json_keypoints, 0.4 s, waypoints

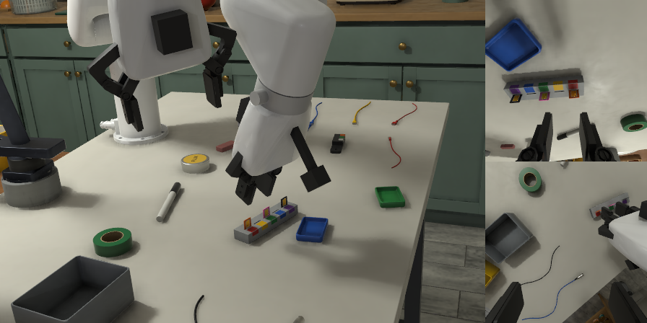R 412 -227 1076, 1 13 -99, 75 65 9, 89. L 457 -77 911, -34 19 -92, -52 -85 2, 30. Camera 697 -842 1276, -30 88 -38, 95 29 -7
{"right": {"points": [411.1, -243.4, 1194.4, 371.1, -262.8, 1070.4, 453.1, -191.8, 1080.7]}, "left": {"points": [498.6, -99.8, 1021.9, 444.4, -98.6, 911.9, 470.5, -55.6, 911.0]}}

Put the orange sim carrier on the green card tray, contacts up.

{"right": {"points": [411.3, -243.1, 1194.5, 371.2, -262.4, 1070.4, 453.2, -191.4, 1080.7]}, "left": {"points": [503.6, -112.9, 1007.8, 447.7, -113.2, 898.7, 469.8, -68.0, 898.8]}}
